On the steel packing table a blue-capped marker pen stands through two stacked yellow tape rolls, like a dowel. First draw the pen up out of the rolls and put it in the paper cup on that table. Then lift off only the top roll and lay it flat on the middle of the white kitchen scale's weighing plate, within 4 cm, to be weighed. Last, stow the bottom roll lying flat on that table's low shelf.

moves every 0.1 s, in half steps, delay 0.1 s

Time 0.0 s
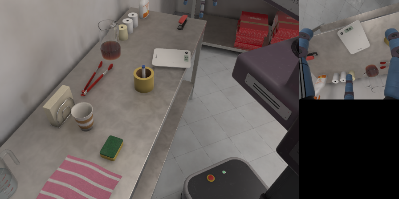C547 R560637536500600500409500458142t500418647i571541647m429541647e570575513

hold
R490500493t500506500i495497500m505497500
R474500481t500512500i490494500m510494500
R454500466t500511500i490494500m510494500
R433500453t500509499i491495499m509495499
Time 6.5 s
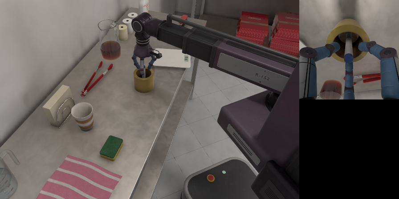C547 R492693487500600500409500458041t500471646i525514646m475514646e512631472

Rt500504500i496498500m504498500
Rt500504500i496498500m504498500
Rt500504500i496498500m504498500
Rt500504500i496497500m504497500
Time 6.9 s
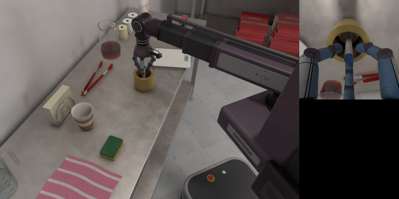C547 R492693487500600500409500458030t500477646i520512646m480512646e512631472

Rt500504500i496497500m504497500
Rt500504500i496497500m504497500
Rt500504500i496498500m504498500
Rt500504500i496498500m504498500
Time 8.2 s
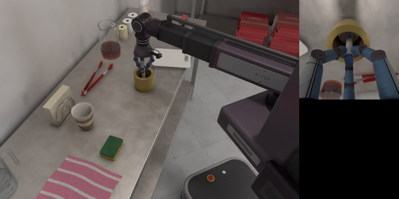C547 R492693487500600500409500458011t500486646i512507646m488507646e512631472

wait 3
R500492500e500492500
R500478500e500478500
R500460500e500462500
R500444500e500452500
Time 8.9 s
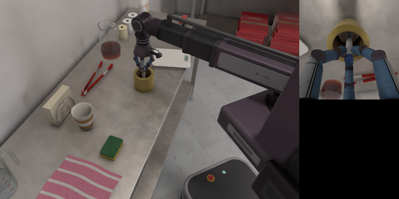C547 R492691487500600500409500458011t500486646i512507646m488507646e512630472

R500434500e500446500
R500432500e500446500
R500432500e500446500
R500432500e500446500
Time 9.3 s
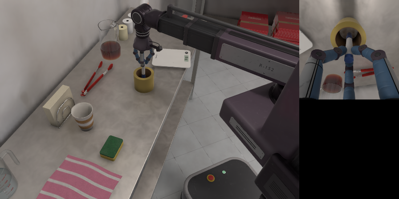C547 R492682487500600500409500458011t500486646i512507646m488507646e512620472

R500434500e500446500
R500434500e500446500
R500434500e500446500
R500432500e500446500
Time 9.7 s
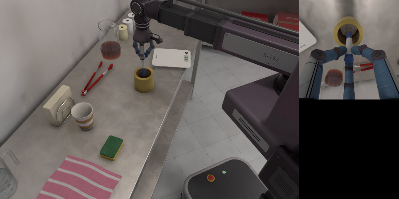C547 R492672487500600500409500458011t500486646i512507646m488507646e512610472

R500434500e500446500
R500440500e500446500
R500454500e500454500
R500472500
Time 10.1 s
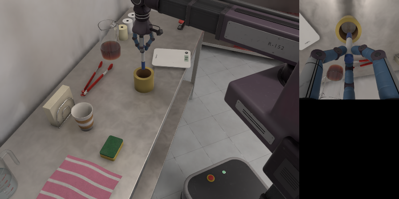C547 R492662487500600500409500458011t500486646i512507646m488507646e512600472

hold
hold
hold
R486500485
R470500467
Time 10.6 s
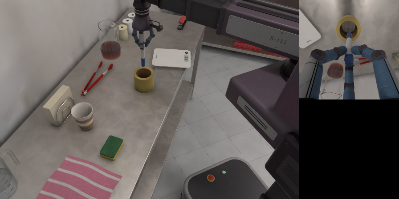C547 R492658487500600500409500458011t500486646i512507646m488507646e512597472

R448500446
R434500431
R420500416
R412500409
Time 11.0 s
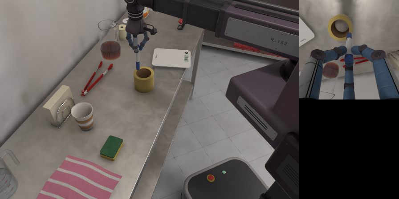C547 R484658479500600500409500458011t500486646i512507646m488507646e505597466

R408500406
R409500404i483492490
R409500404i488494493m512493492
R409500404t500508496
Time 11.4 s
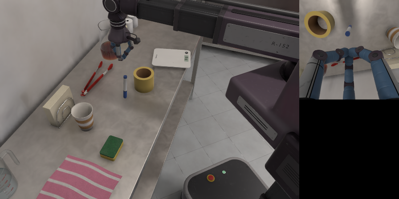C547 R468658462500600500409501458000t500492643i506502642m494503643e491597452

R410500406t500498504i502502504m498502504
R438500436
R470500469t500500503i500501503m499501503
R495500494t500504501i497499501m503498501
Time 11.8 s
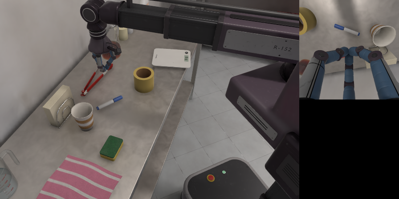C547 R452659446500600500409501458002t500490646i508504646m492504646e476597438

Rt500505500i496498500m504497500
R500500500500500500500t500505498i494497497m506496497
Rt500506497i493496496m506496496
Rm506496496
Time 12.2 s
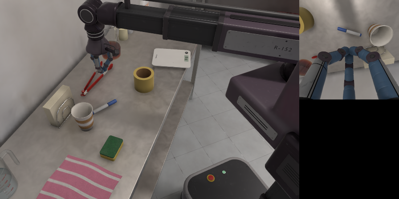C547 R452658445500600500409500458000t500492648i507504648m493504648e476597438

R501500503500498500500t500505498i495497497m505497497
R501500503500492500500t500497499i502501499m498501499
R501500504499484502500t500486500i512507500m488507500
R503500505499476502500t500483499i517510500m483510500
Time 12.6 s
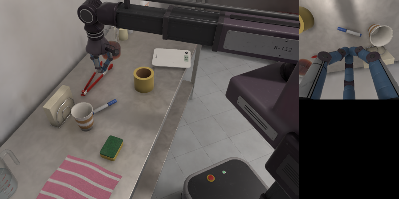C547 R452658445500600500410500457000t500492647i507504647m493504647e475597438

R503500505500468500500t500483500
R504500508500462500500
R504500508500460500500
R503500509500458500500t500499500i502501500
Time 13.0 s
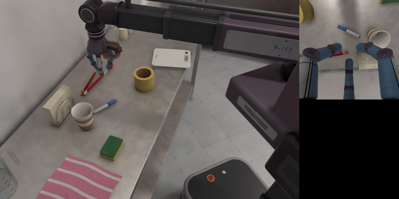C547 R452658446500600500419500441036t500473647i522513647m477513647e476597439

R504500508500458500500
R502500507500458500500
R502500507500458500500
R503500509500458500500
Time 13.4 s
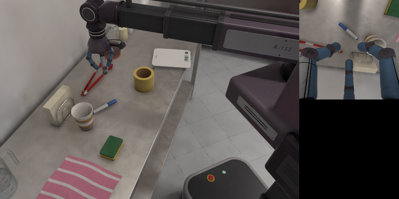C547 R453658447500600500437500422039t500472647i524514647m476514647e477597440

R503500509500458500500
R504500508500458500500
R504500508500458500500
R504500508500458500500
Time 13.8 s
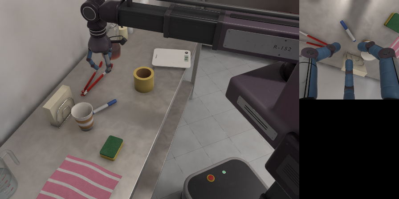C547 R453658449500600500460500408039t500472647i524514647m476514647e477597441

R503500509500458500500
R503500509500458500500
R503500509500458500500
R504500508500458500500
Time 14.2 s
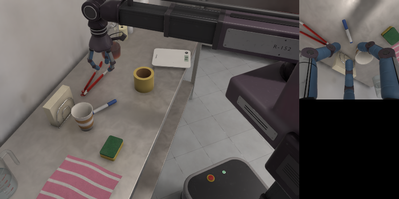C547 R454658450500600500486500401039t500472647i524514647m476514647e478597443

R504500508500458500500
R504500508500458500500
R504500508502458501500
R502500507502458501500
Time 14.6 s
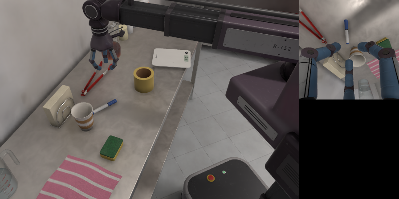C547 R454658452500600499512500401039t500472647i524514647m476514647e478597444

R501500509500458500500
R503500509500460500500
R503500509500460500500
R504500508500462500500
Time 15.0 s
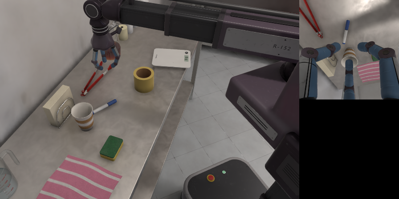C547 R455658453500600500538500407039t500472647i524514647m476514647e478597445

R502500507500464500500
R503500505500470500500
R503500505500478500500
hold
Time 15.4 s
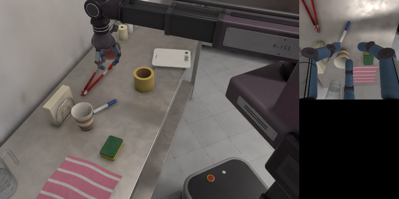C547 R455659454500600500558500418039t500472647i524514647m476514647e479597446

hold
R500500500
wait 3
R500506500e500508500
R500518500e500518500
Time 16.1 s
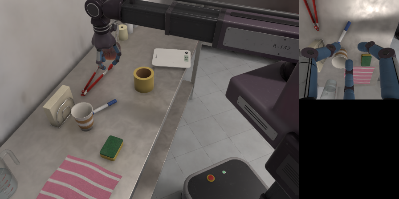C547 R456659455500600500562500421039t500472647i524514647m476514647e479597446

R500532500e500532500
R500544500e500544500
R500554500e500550500
R500564500e500552500
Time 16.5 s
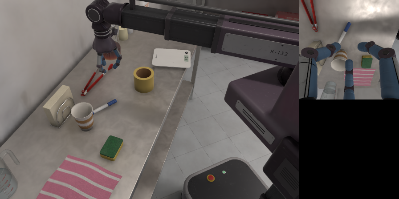C547 R456664455500600500562500421039t500472647i524514647m476514647e479602446

R500568500e500554500
R500568500e500554500
R500566500e500554500
R500566500e500554500
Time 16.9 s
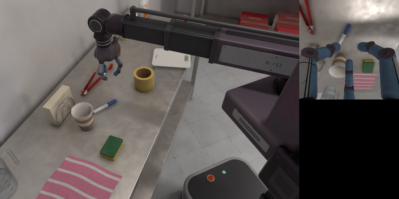C547 R455674455500600500562500421039t500472647i524514647m476514647e479612446

R500568500e500554500
R500568500e500554500
R500566500e500554500
R500564500e500554500
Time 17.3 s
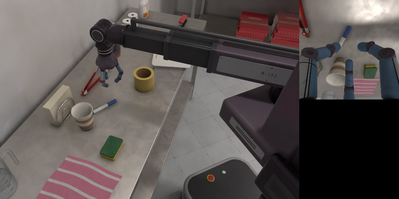C547 R455684455500600500562500421039t500472647i524514647m476514647e479622446

R500566500e500554500
R500566500e500554500
R500566500e500554500
R500566500e500554500
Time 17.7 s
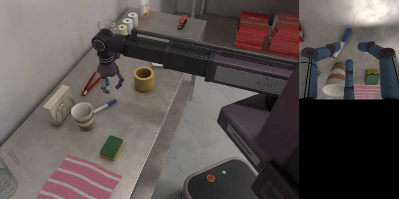C547 R455694455500600500562500421039t500472647i524514647m476514647e479632446

R500566500e500554500
R502566501e500554500
R502560501e500554500
R499550502e500550500
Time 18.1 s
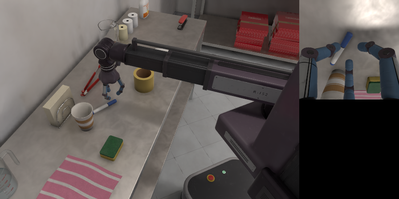C547 R456704455500600500562500421039t500472647i524514647m476514647e479642446

R499536502e500536500
hold
hold
hold
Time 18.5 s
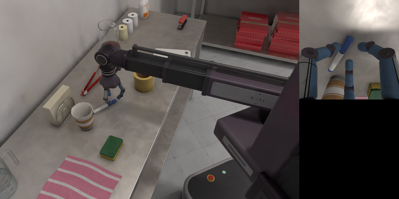C547 R455710455500600500562500421039t500472647i524514647m476514647e479649446

R500500500
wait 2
R500504500
R500516500e500518500
R500534500e500534500
R500544500e500546500
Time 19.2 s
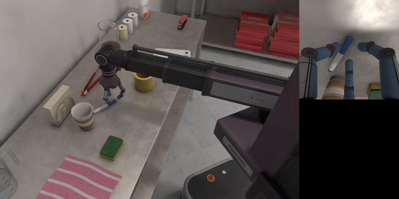C547 R455711455500600500562500421039t500472647i524514647m476514647e479650446

R500544500e500544500
R500530500e500530500
hold
hold
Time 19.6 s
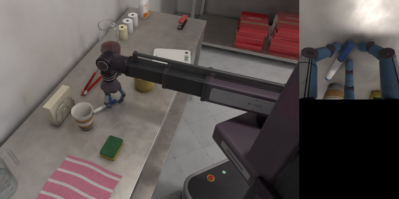C547 R455718455500600500562500421039t500472647i524514647m476514647e479657446

hold
Rt500504500i496498500m504498500
Rt500505500i495497500m505497500
Rt500505500i495497500m505497500
Rt500505500i495497500m505497500
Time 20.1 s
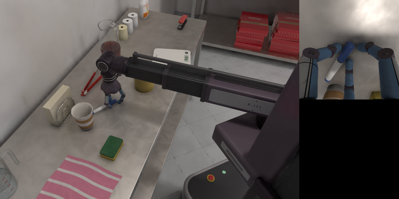C547 R455719455500600500562500421033t500475647i522513647m479512647e479657446

Rt500505500i495497500m505497500
Rt500505500i495497500m505497500
Rt500502499i498499499m502498499
Rt500508496i490494495m509494495
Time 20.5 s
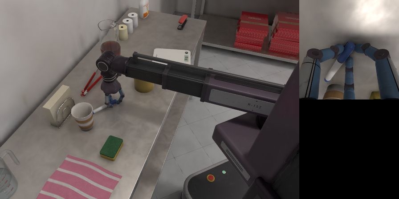C547 R455719455500600500562500421024t500479647i518510647m483510647e479657446

Rt500514493i484490490m516490490
Rt500517491i481487487m519488488
Rt500516492i485489490
Rt500517492
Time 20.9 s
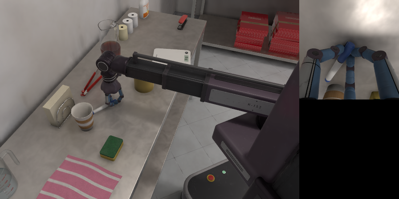C547 R455719455500600500562500421011t500480646i507508642m493508643e479657446

Ri490490493
hold
hold
R500498500
R500492500e500492500
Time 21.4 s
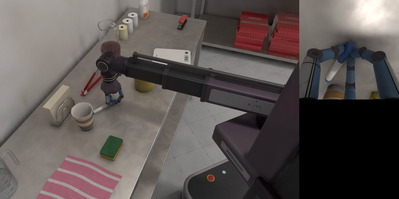C547 R455719455500600500562500421010t500481646i506508642m494508643e479657446

R500480500e500480500
R500464500e500466500
R500450500e500454500
R500438500e500448500
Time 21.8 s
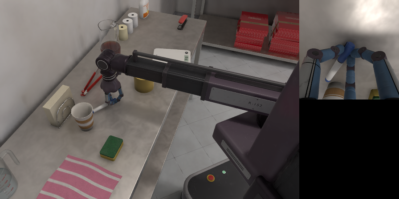C547 R455716455500600500562500421010t500481646i506508642m494508643e479654446

R500432500e500446500
R502434501e502446501
R502432501e502446501
R500434500e500446500
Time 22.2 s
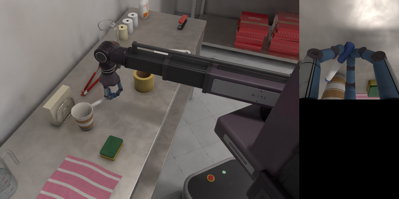C547 R455706455500600500562500421010t500481646i506508642m494508643e479644446

R500434500e500446500
R500432500e500446500
R500432500e500446500
R500434500e500446500
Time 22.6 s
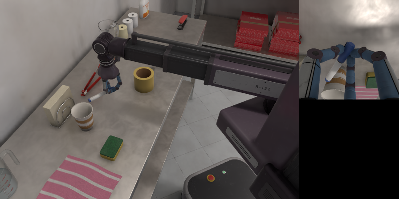C547 R455696455500600500562500421010t500481646i506508642m494508643e479634446

R500434500e500446500
R500434500e500446500
R500440500e500446500
R500450500e500452500
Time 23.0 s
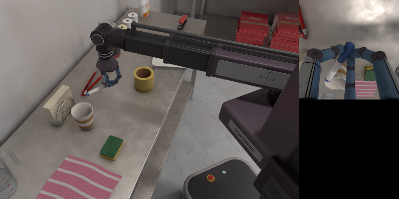C547 R455687455500600500562500421010t500481646i506508642m494508643e479624446

R500468500e500468500
hold
hold
hold
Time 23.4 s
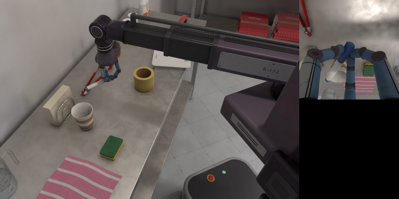C547 R455679455500600500562500421010t500481646i506508642m494508643e479618446

R495500494504496495500
R491498489507492490500
R481498479514488483500
R477494472519486481500
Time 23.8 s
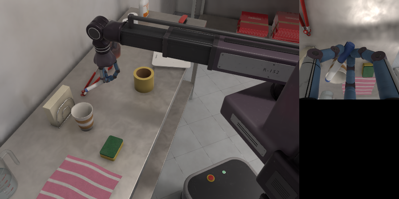C547 R455679454504600503564500423010t500481646i506508642m494508643e477618445

R472490468522482476500
R472486464525480474500
R470482463527480473500
R472476464529480476500
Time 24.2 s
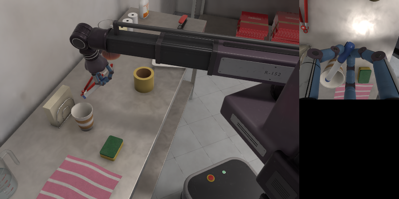C547 R450677448517597518572500431010t500481646i506508642m494508643e465618433

R472472464529480476500
R472468464529480476500
R470464463530480478500
R470460461530480478500
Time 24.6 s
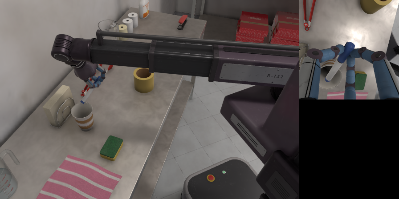C547 R445672442528588538580500440010t500481646i506508642m494508643e454618418

R472456462532480479500
R472454462531480481500
R472450464533480481500
R472446464533480483500
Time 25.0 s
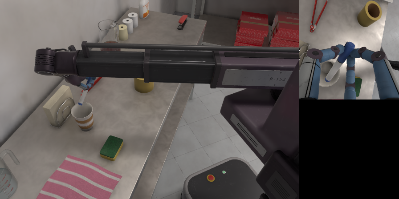C547 R440664436532575558587500451010t500481646i506508642m494508643e446618402

R474442464535480484500
R474440464534480486500
R476440465534482486500
R477442467531484487500
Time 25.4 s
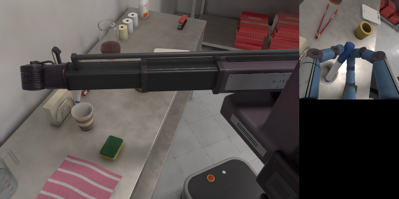C547 R435653430531558576593500462010t500481646i506508642m494508643e441618386

R481450475526486490500
R485460481519488493500
R493476489511492497500
hold
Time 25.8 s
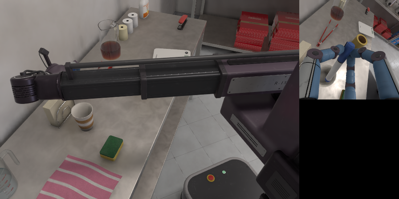C547 R431645426527544586596500470010t500481646i506508642m494508643e440618376

R501498498503500499500
R500500500
hold
hold
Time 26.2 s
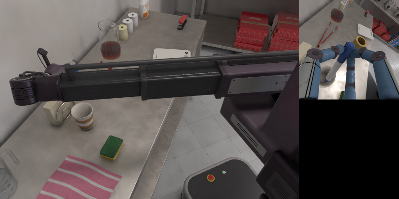C547 R431644425526542587596500471010t500481646i506508642m494508643e440618375

R500506500
R500518500e502516501
R500532500e502532501
R500546500e502542501
R500558500e501550503
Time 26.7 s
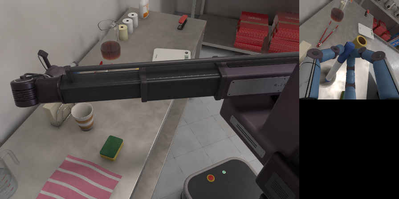C547 R431647425527542587596500471010t500481646i506508642m494508643e440621375

R500566500e503554503
R502566501e503554503
R502564501e503554503
R500560500e502554501
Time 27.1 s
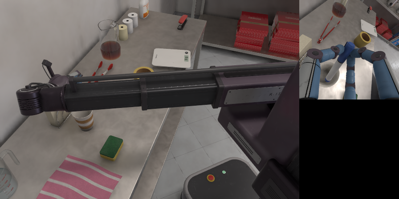C547 R431656425526543586596500471010t500481646i506508642m494508643e440630375

R500560500e500554500
R500558500504500499500e500554500
R500558500e502554501
R500558500e500554500
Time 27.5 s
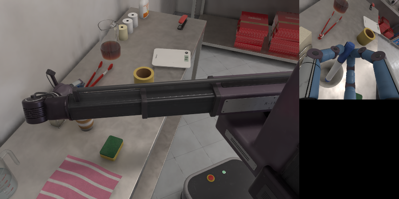C547 R431667425526544586596500471010t500481646i506508642m494508643e440640375

R500558500e500554500
R500558500e500554500
R500558500e502554501
R500554500e500554500
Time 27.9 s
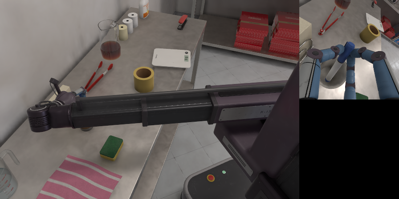C547 R431677425526544586596500471010t500481646i506508642m494508643e440650375

R500546500e501552498
R500532500e501538498
hold
hold
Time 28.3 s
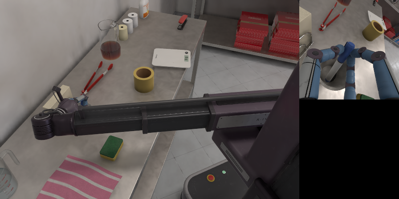C547 R431686425526542587596500471010t500481646i506508642m494508643e440660375

R502498501
hold
hold
Rm510490493
Rt500514493i492492494m508492494
